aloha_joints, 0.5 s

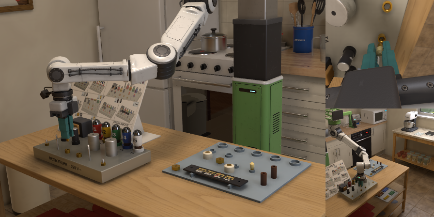R joints -20 59 72 67 -55 -93 -149, 872 -167 112, -1 0 -100, 95 31 0, 13. Torso joints 518. Base. Camera 1754 1078 608, -71 -65 -27, -66 75 -5
[-0.344, 1.037, 1.261, 1.168, -0.964, -1.619, -2.607, 0.14, 0.518, 0.000, 0.000, 0.000]

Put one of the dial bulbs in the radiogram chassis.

[-0.325, 1.018, 1.255, 1.123, -0.940, -1.578, -2.605, 0.12, 0.518, 0.000, 0.000, 0.000]
